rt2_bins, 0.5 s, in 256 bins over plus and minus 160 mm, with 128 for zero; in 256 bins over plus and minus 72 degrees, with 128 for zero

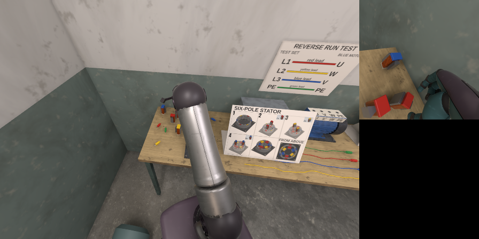R 738 -50 103, 1 -20 -98, 100 5 0, 29, tips 15 16 125, 15 77 126, 6 44 74, -10 40 66, -21 39 60. Camera 22 133 735, 67 -18 -72, -26 -97 0

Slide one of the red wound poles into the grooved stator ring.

0 128 129 122 128 128 128 177 128 128 128 128 128 128 128 128 128 128 128 128 128 128 128
